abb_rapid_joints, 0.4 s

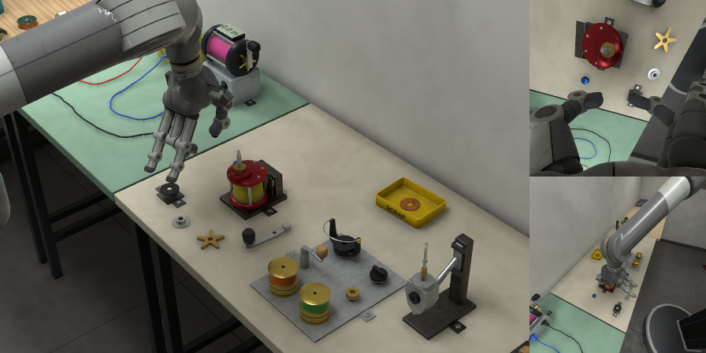R joints 52 68 61 101 121 -68 69, 632 -104 144, 9 -6 -99, -98 15 -10, 44, tips 0 -35 157, 30 122 160, 0 32 160, -30 123 159. Torso joints 897. Camera -539 -1030 1159, 67 45 -60, 53 -85 -4
MoveAbsJ [52.2,68.3,61.3,100.8,120.6,-68.0,68.9], vmax, fine, tool0;
g_MoveTo 44.1;
Set_thumb [0.0,-35.0,157.5];
Set_index [30.3,121.5,159.9];
Set_middle [0.0,32.4,159.8];
Set_ring [-30.3,122.7,158.8];
Set_torso [896.6];

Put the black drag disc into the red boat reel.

MoveAbsJ [45.7,72.1,56.7,101.2,121.2,-64.5,82.5], vmax, fine, tool0;
g_MoveTo 44.3;
Set_thumb [0.0,-35.1,157.6];
Set_index [30.3,125.7,155.7];
Set_middle [0.0,32.0,159.7];
Set_ring [-30.3,125.1,156.5];
